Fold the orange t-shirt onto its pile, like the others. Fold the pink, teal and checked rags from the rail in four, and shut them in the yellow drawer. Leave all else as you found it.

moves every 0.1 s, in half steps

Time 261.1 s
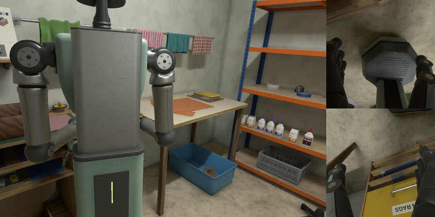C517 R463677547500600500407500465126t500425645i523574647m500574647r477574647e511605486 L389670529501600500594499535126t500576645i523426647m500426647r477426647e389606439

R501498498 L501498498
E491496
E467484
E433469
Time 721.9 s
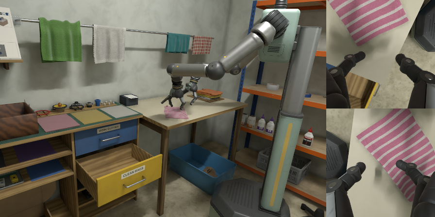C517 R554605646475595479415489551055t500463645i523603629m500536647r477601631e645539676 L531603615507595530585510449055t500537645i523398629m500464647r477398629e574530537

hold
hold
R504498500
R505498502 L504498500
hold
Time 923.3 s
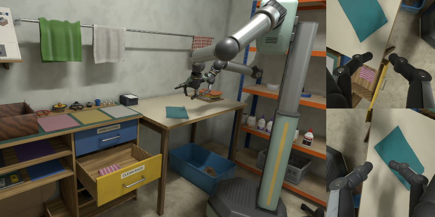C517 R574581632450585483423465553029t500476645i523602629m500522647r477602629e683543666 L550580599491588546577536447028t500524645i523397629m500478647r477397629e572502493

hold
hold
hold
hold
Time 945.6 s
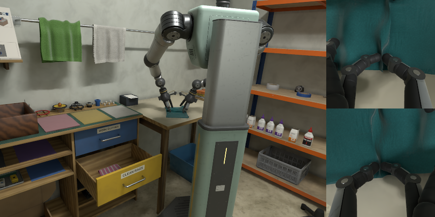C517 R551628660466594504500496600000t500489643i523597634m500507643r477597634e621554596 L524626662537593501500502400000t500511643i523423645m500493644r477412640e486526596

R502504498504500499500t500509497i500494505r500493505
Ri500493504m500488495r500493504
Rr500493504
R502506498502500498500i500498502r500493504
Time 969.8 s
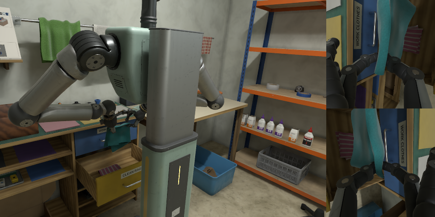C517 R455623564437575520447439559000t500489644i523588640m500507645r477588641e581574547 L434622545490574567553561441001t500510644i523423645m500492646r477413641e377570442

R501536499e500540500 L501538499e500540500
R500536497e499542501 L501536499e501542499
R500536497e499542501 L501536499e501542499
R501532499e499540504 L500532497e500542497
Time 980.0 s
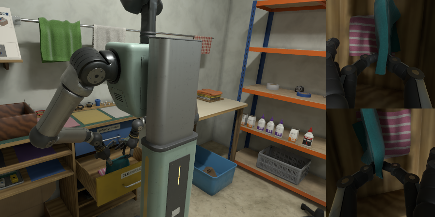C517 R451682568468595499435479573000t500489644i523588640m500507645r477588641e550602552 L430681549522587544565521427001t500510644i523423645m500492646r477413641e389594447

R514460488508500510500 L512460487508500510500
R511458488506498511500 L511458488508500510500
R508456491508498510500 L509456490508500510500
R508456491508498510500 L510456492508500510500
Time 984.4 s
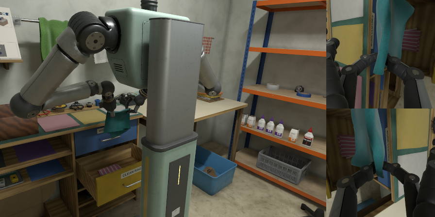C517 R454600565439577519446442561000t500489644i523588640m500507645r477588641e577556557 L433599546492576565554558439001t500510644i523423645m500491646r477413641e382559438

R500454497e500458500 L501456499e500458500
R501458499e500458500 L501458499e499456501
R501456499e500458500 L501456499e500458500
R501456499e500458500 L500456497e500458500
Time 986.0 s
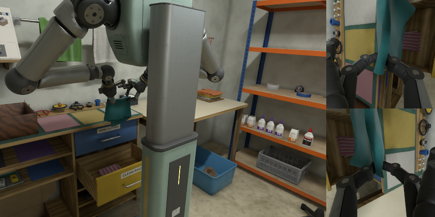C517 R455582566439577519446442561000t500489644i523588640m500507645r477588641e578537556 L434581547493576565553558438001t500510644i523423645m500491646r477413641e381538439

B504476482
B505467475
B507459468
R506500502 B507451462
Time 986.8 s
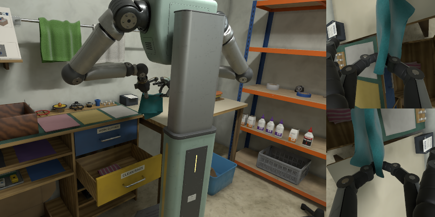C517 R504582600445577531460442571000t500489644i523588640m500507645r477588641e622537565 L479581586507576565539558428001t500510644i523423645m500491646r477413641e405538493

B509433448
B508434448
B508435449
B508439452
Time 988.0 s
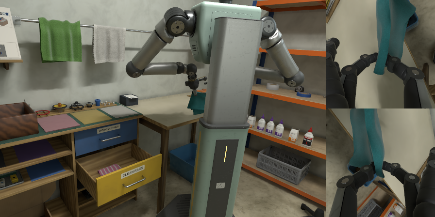C517 R592582632457577548485442580000t500489644i523588640m500507645r477588641e691537560 L564581627527576559514558420001t500510644i523423645m500492646r477413641e462538562

hold
hold
hold
hold
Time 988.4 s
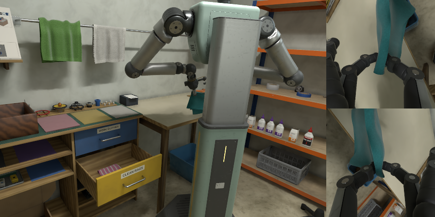C517 R591582632458577548485442580000t500489644i523588640m500507645r477588641e691537560 L563581626527576559514558420001t500510644i523423645m500492646r477413641e463538562

hold
hold
hold
hold
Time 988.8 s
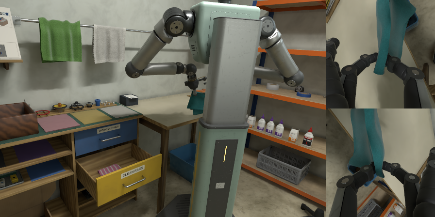C517 R591582632458577548485442580000t500489644i523588640m500507645r477588641e691537560 L564581627527576559514558420001t500510644i523423645m500492646r477413641e463538562

R498498498
hold
hold
hold
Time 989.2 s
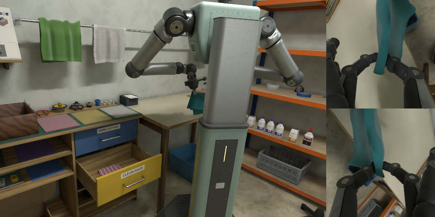C517 R591582632458577548485442580000t500489644i523588640m500507645r477588641e691537560 L564581627527576559514558420001t500510644i523423645m500492646r477413641e463538562

hold
hold
hold
hold
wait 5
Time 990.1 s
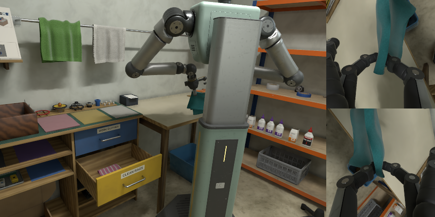C517 R591582632458577548485442580000t500489644i523588640m500507645r477588641e691537560 L563581627527576559514558420001t500510644i523423645m500492646r477413641e463538562

R483498493 L483500493
R464498485500502500500 L464498487500502500500
R449498480500504500500 L448498482498504500500
R439498479498504500500 L441500479498504500500
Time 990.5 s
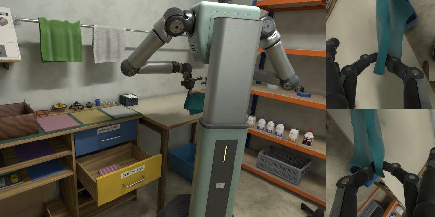C517 R583582629459577548487443581000t500489644i523588640m500507645r477588641e685542558 L555581624528576558512557419001t500510644i523423645m500492646r477413641e457535558

R439498481498504502500 L440500481
R442498483500504502500 L444500484500504500500e454454473
R448500484500504502500 L448500486498504502500
R450498485500504502500 L451500489498504502500
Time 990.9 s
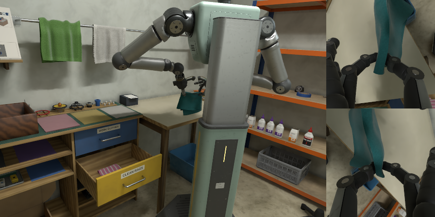C517 R571582625459578548490444582000t500489644i523588640m500507645r477588641e676549559 L543581621529577557510556418001t500510644i523423645m500492646r477413641e447526551

R452498485498504500500 L455500492498504500500
R457500488498504500500 L457500492498504500500
R459500488500504502500 L459500492498504500500
R463500489500504502500 L462500495500504500500
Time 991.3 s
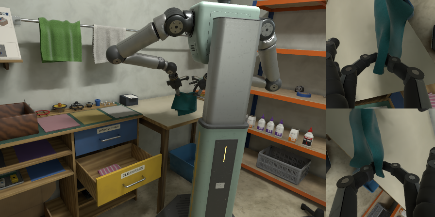C517 R562583623461578549492444583000t500489644i523588640m500507645r477588641e671549575 L535581620531578555508555417001t500510644i523423645m500492646r477413641e440518546

R467500490498504502500 L468502498500504502500
R469502490498504502500 L470502498498504502500
R473502491498504502500 L471500501
R476500496498504500500 L475502502498504500500
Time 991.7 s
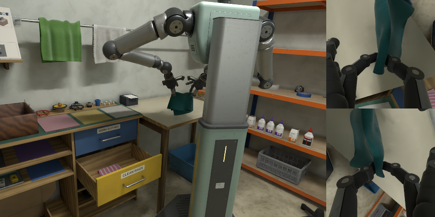C517 R556583623462578549495445583000t500489644i523588640m500507645r477588641e665548588 L528582620532578553505554416001t500510644i523423645m500492646r477413641e437513543

R481502494498504500500 L481502503
R484502497498504502500 L485502505500504500500
R488502500498504502500 L486504508500504502500
R492502501498504500500 L490504508498504502500
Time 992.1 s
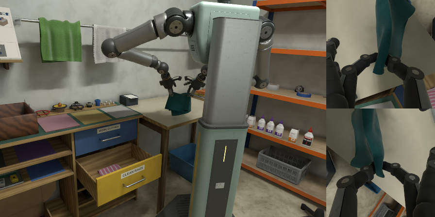C517 R552584623463579549497447585000t500489644i523588640m500507645r477588641e660549591 L523583622534579551502554416001t500510644i523423645m500492646r477413641e436510542

R495504505498504500500 L494506509
R497510508498502502500 L497508514496502499500
R501518514496502501500 L499518516494502499500
R505526519494500501500 L503526519494500501500
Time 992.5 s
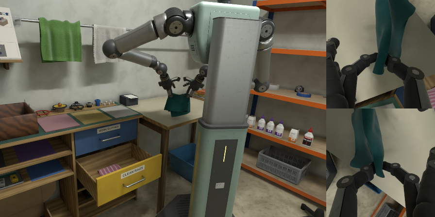C517 R551587626464581547499449586000t500489644i523588640m500507645r477588641e657553583 L522587625535581548501551414001t500510644i523423645m500492646r477413641e436511544

R506532523494500499500 L502532521494500501500
R506534523494500499500t500508497m500487494 L502532523494500501500
R504532525494500501500t500507497m500489495 L502530523492500501500
R504530523492500501500 L502528523492500501500
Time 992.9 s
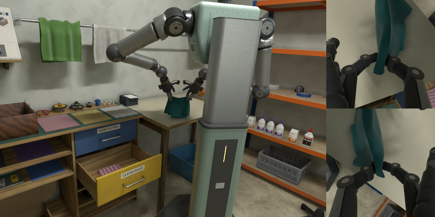C517 R551595631464583542498454589000t500489644i523588640m500507645r477588641e649560562 L523594630535583543501546411001t500510644i523423645m500492646r477413641e440516550

R504526525494500501500 L500526524492500501500
R504526523494502501500 L500526524494500501500e515512529
R504526523494502499500 L502524523494500499500e515510529
R504526525494500499500 L502524523494500499500
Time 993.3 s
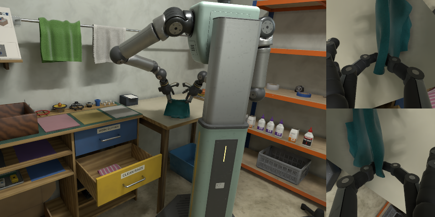C517 R551601636464585538499459591000t500489644i523588640m500507645r477588641e639561554 L522599636535585539501541409001t500510644i523423645m500492646r477413641e443519556

R502524525494500501500 L502524523494500501500
R502524523496500501500 L502524525496500501500
R502524523496500499500 L502524525496500501500
R502524525496500499500 L502524525496500501500
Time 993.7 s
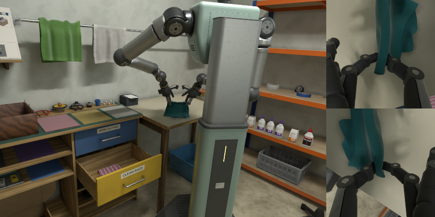C517 R551606641464587535499462593000t500489644i523588640m500507645r477588641e631562553 L522605640535587536501538407001t500510644i523423645m500492646r477413641e447522561

R502522525496500501500 L502522525
R501522527496500501500 L502522525496498499500
R502522525 L502524525
R502524525496500499500 L501522527496500501500
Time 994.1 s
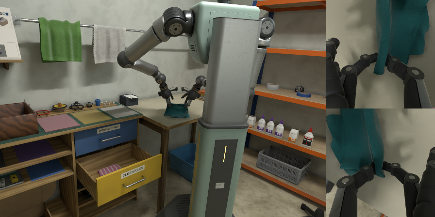C517 R551612647464588532498465594000t500489644i523588640m500507645r477588641e625562555 L522611647535588533502535406001t500511644i523423645m500492646r477413641e451525566

R502522525 L500522524
R501522527498500502500 L501522527498500500500
R503522527498500502500 L501524527498500500500
R502522525496500499500 L501522527498500502500
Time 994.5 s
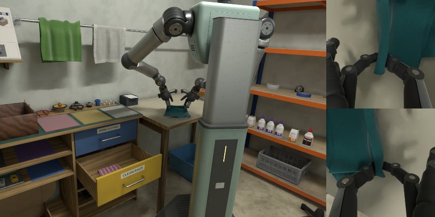C517 R551617654464588530498468595000t500489644i523588640m500507645r477588641e621561560 L522616653535588531501533405001t500511644i523423645m500492646r477413641e456527571

R501522527 L501522527496500501500
R501522527498500502500 L502520525
R502520525498500502500 L502520525498500500500
R501516518 L500516520
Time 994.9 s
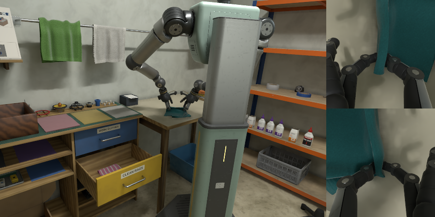C517 R551622659464589528498470595000t500489644i523588640m500507645r477588641e618560566 L522621658535589529501530405001t500511644i523423645m500492646r477413641e461529576

R501512516498500500500 L501512516
R502510513 L500508512498498502500
L503504507
L502500500500500500500
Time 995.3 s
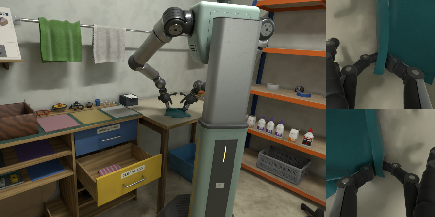C517 R550624662464589527498471596000t500489644i523588640m500507645r477588641e616559569 L522623661535590528502529404001t500511644i523423645m500492646r477413641e464529579

hold
hold
hold
hold
R502500500502500500500t500506498m500491496 L502498500502500500500t500494498m500510496
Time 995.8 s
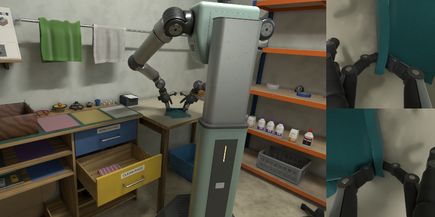C517 R550624662464589527498470596000t500489644i523588640m500507645r477588641e616559569 L522623661535589528502530405001t500511644i523423645m500492646r477413641e464529579

R502498502504500501500t500505499m500492497 L502498502504500501500t500495498m500509496r500498499
R502498502506500501500t500503499i500504497m500495498r500504497 L500496502506500501500t500497499i500493497m500506498r500496497
R502498502506502499500t500499500i500509493m500501500 L500496502506500499500t500501500i500486492m500500499r500489492
R502498502506502499500t500495501m500507501r500511492 L502496502506500499500t500505501i500481489m500494501r500491493
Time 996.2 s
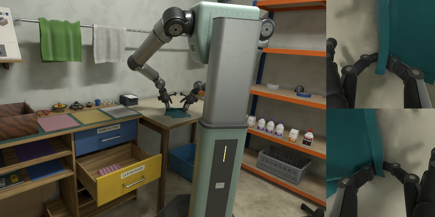C517 R551624663464588530499467594001t500489644i523591638m500508646r477589640e618560569 L522623662535588531502533406002t500511644i523416642m500491646r477409638e463530577

R502496502506500501500t500497501i500509493m500505501 L501496504506500501500t500503501i500486491m500496501r500492494
R501496504506500501500t500494501i500508493m500507501 L501496504506502501500t500506501i500488491m500493501r500493494
R501496504506500499500t500497500m500502500 L501496504t500503500i500493494m500498500
R501496504506500499500t500495500i500503497m500505500r500504497 L501496504506500499500t500505500m500495500r500497497e498496502
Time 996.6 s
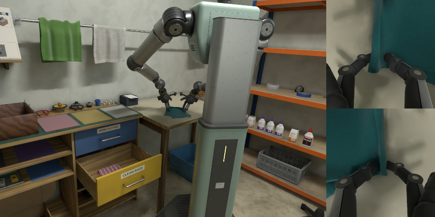C517 R550624663464587534499464593011t500485645i523600631m500514647r477597634e620560569 L522623663535587534501536407012t500515645i523401632m500486647r477399631e463530577

R501496504506500501500t500498500m500501500r500504496 L501496506508500499500t500502500m500499500r500498498
R501496504506500501500t500496500m500504500r500504496 L501496504506500501500t500504500m500496500r500497497
R501496506506500501500t500498500m500502500 L501496504506500501500t500502500m500498500
R501496506508500499500t500495500m500505500 L501496506508500499500t500505500m500495500
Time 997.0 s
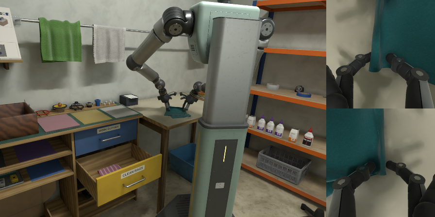C517 R550623665464585538499459591019t500481645i523602629m500518646r477601630e621560569 L522622665535585539501541409019t500519645i523398629m500482646r477400631e462530576

R501496506508500499500t500498500m500502500 L501498504508500499500t500502500m500499500
R502496502506500501500t500496500m500504500 L504496503506500501500t500504500m500496500
R502494500506500501500t500498500m500501500 L502494500506500501500t500502500m500499500
R502490500t500497500m500502500 L502490500t500503500m500497500
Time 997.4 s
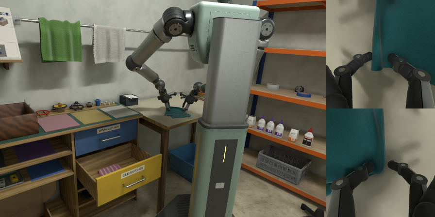C517 R550623666464584542499455589025t500478645i523602629m500521647r477602629e623560569 L522621666535584542501545411025t500522645i523398629m500479647r477400631e461530574

R502486498504500501500t500499500 L502486498504500501500
R503482496t500499500 L502480498t500501500m500499500
R503478496502500500500 L501478496
R501476496 L501476496502500498500
